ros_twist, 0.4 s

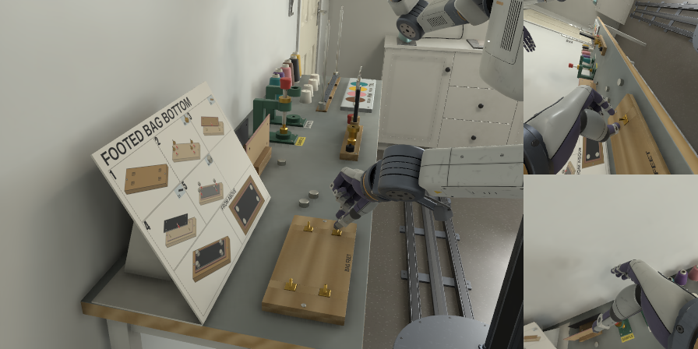R 544 -362 459, 49 66 -57, 75 -65 -11, 96, tips 15 -12 123, 21 106 124, 4 106 125, -13 107 122, -28 104 102. L 465 252 54, 50 -17 -85, 15 98 -11, 8, tips 15 -30 125, 16 -63 126, 7 -44 74, -9 -41 66, -21 -39 60. Base. Camera 576 1036 515, 5 -90 -43, -100 -6 2

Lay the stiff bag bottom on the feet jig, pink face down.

right_twist: {linear: {x: 0.000, y: 0.000, z: 0.000}, angular: {x: 0.00, y: 0.00, z: 0.00}}
right_gripper: {position: 0.096}
right_thumb: {thumb_x: 0.000, thumb_y: 0.000, thumb_z: 0.000}
right_index: {index_x: 0.000, index_y: 0.000, index_z: 0.000}
right_middle: {middle_x: 0.000, middle_y: 0.000, middle_z: 0.000}
right_ring: {ring_x: 0.000, ring_y: 0.000, ring_z: 0.000}
right_little: {little_x: 0.000, little_y: 0.000, little_z: 0.000}
left_twist: {linear: {x: 0.001, y: 0.000, z: 0.001}, angular: {x: 0.00, y: 0.00, z: 0.00}}
left_gripper: {position: 0.018}
left_thumb: {thumb_x: 0.000, thumb_y: 0.023, thumb_z: 0.005}
left_index: {index_x: 0.001, index_y: -0.031, index_z: 0.005}
left_middle: {middle_x: -0.002, middle_y: -0.003, middle_z: 0.022}
left_ring: {ring_x: 0.000, ring_y: 0.000, ring_z: 0.000}
left_little: {little_x: 0.000, little_y: 0.000, little_z: 0.000}
cmd_vel: {linear: {x: 0.000, y: 0.000}, angular: {z: 0.000}}
